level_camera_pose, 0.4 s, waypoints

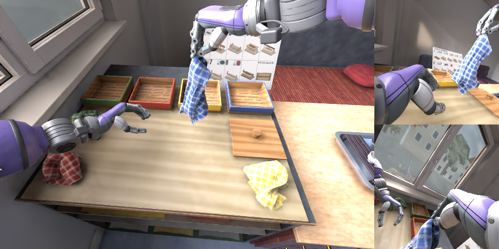R 22 195 395, -39 89 23, -74 -45 50, 0, tips 12 43 123, 21 47 125, 2 50 126, -13 47 121. L -143 409 353, 80 60 9, -9 26 -96, 40, tips 15 -19 124, 21 -74 125, 4 -74 125, -13 -75 122. Base. Head 0 50. Camera 539, 0 77 64, 100 0 0
R506549349461589523426455550000t500500500i500500500m500500500r500500500 L464602338580560509491526404040t500500500i500500500m500500500r500500500 B500500500 E500500

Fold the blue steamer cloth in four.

R503545348454587518420451535000t509538477i496475486m504486492 L469600340591540493487513402040t500499500m500501500
